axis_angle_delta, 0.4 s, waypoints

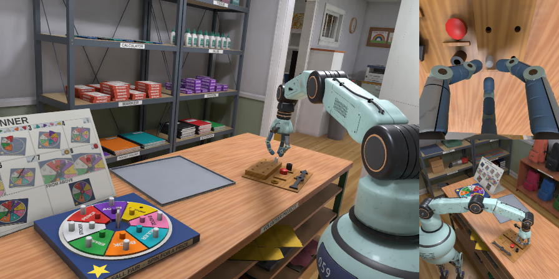R -90 -702 74, 1 0 -100, 27 -96 1, 25, tips 0 -20 146, 18 10 147, -18 10 146. Base. Camera 570 582 502, -26 -93 -27, -97 24 10

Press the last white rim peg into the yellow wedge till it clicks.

position: 0.0 0.0 -0.6; gripper: 2.5; thumb: 0.0 0.0 0.0; index: 0.0 0.0 -0.1; middle: 0.0 0.0 0.0
